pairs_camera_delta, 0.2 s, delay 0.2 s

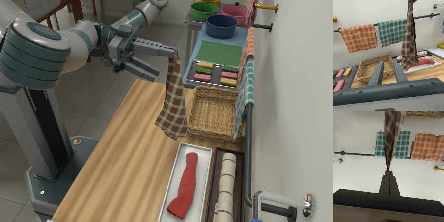R 12 -171 747, 96 24 -11, 25 -69 67, 2. L -48 -136 980, 88 47 -10, -40 60 -69, 33. Base. Camera 1616, 3 -74 -67

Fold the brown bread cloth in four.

R: rotation rx=-0.1 ry=+0.0 rz=+0.0 grip=-2 | L: position x=+0 y=+0 z=+0 | base forward=+0 left=+0 turn_left=+0.0
